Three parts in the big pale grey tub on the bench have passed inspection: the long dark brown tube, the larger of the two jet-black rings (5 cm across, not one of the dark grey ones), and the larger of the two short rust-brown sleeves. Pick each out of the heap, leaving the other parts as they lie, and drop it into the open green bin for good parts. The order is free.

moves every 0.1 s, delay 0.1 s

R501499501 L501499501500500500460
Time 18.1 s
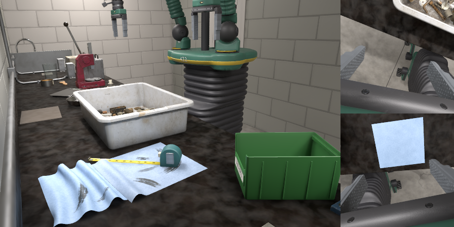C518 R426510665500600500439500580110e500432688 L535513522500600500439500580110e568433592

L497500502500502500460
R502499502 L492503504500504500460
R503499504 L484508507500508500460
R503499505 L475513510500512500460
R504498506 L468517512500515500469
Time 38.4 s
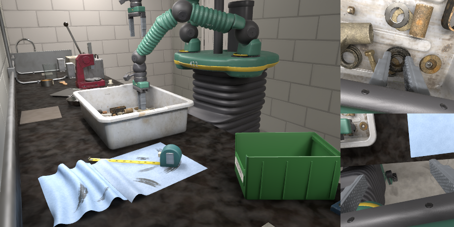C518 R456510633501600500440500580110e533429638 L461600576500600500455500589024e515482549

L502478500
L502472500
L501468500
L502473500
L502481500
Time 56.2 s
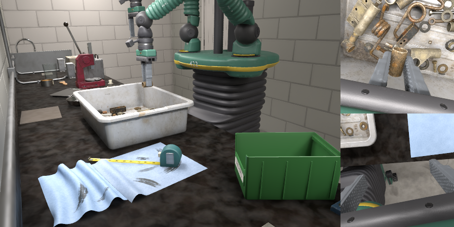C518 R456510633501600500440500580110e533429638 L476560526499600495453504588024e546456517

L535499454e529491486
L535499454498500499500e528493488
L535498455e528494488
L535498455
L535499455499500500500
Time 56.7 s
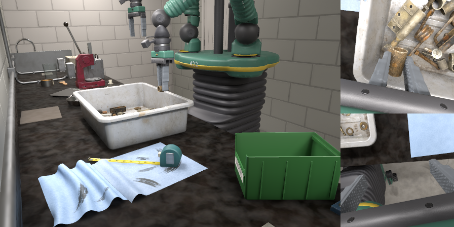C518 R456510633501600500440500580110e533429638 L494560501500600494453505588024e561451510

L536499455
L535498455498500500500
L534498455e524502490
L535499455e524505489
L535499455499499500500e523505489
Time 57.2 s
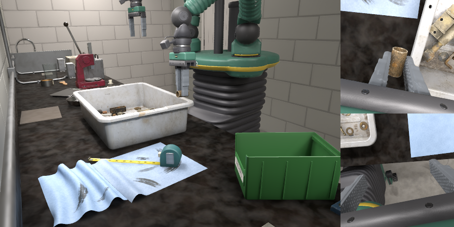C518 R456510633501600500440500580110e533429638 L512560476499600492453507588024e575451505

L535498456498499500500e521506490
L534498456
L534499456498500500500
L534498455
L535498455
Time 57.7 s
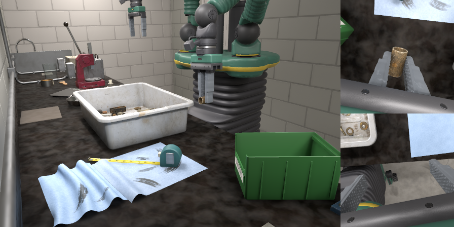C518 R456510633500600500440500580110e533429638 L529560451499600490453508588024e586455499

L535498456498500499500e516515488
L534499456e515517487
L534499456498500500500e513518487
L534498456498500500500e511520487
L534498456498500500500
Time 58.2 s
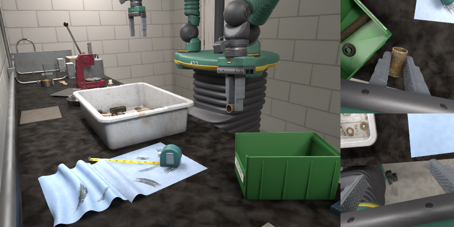C518 R456510633500600500440500580110e533429638 L547560426499599489453510588024e594465492

L533500456498500500500
L532508458
L528517463498500500500
L519528475
L510536487498500499500
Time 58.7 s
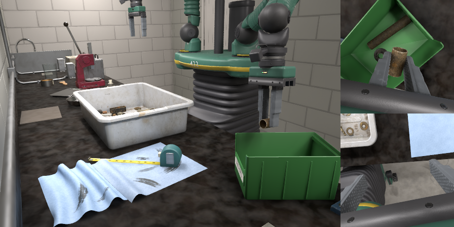C518 R457510633500600500440500580110e533429638 L562568406499599488453510588024e594481484

L503541495
L499542500e499526493
L498539502
L499532502
L499524502
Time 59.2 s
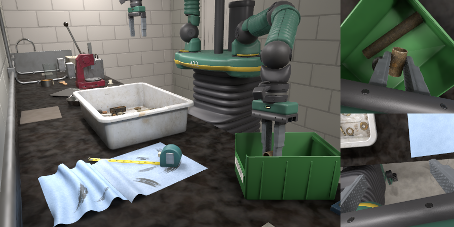C518 R456510633500600500440500580110e533429638 L563590404500599487453512587024e593494481

L500516502
L500507502
hold
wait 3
L500498502
L499497503
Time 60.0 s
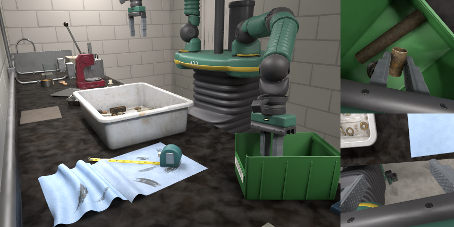C518 R456510633500600500440500580110e533429638 L563595404500599486453512587024e592497480

L499497503
hold
hold
L500498502500500500512
hold
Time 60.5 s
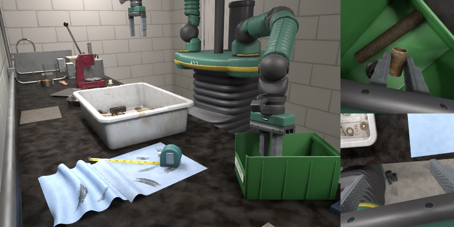C518 R456510633500600500440500580110e533429638 L563594404500599486453512587025e592496480

hold
hold
hold
hold
L500491501
L500483501
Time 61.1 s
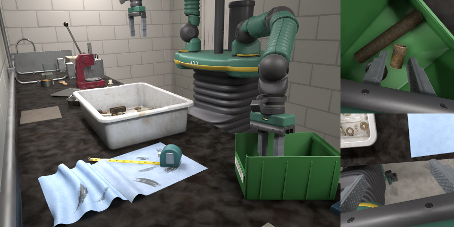C518 R456510633500600500440500580110e533429638 L563593405500599486453512587036e592496480

L501473502
L501463502
L500455502
L500450502
L500449502e502480507
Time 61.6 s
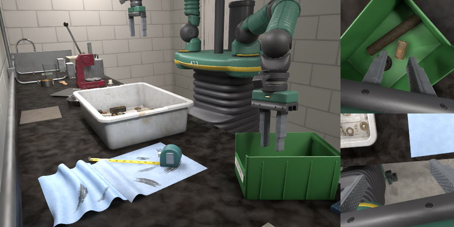C518 R457510633500600500440500580110e533429638 L563574404499599486453512587036e594484483

L500450502500500500540e501483506
L500454501500500500540
L500459501500500500540
L500469502500500500540
L500479502500500500540
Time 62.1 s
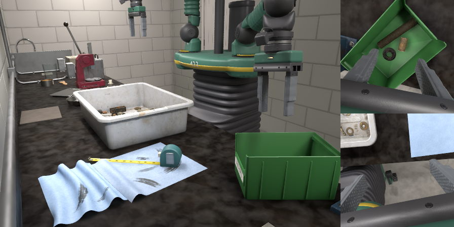C518 R456510633500600500440500580110e533429638 L563552405500599486453512587081e593476486

L500489501501500500529
hold
hold
hold
hold
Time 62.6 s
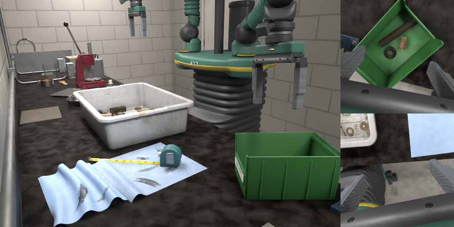C518 R456510633500600500440500580110e533429638 L563550404500599487453512587110e592476486

hold
hold
L500498502
hold
hold
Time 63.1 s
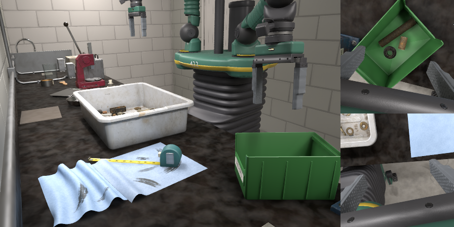C518 R456510633500600500440500580110e533429638 L563550404500599487453512587110e592476486

hold
hold
hold
hold
hold
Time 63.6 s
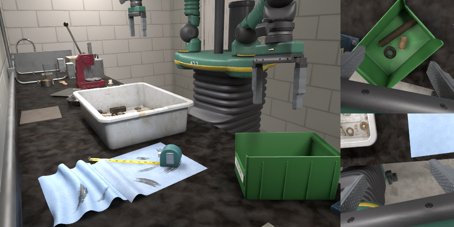C518 R456510633500600500440500580110e533429638 L563550404500599487453512587110e592476486

done
